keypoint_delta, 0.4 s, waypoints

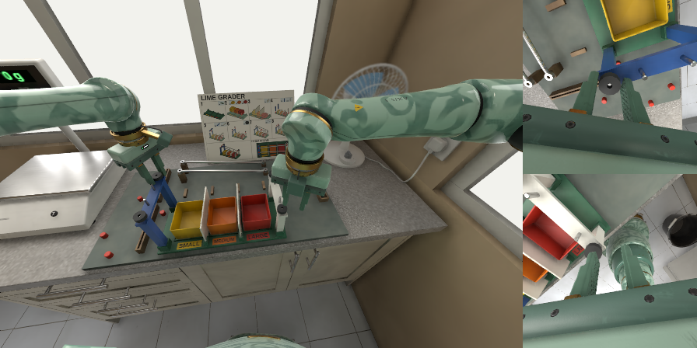R 80 345 258, 1 100 0, 93 0 -36, 31. L -298 347 351, 0 100 0, -41 0 -91, 31. Base. Camera 534, 0 69 72, 100 0 0

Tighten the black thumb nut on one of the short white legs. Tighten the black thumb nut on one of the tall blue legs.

R476508507499500463499500535 L500500500508500498495500503 B500500500
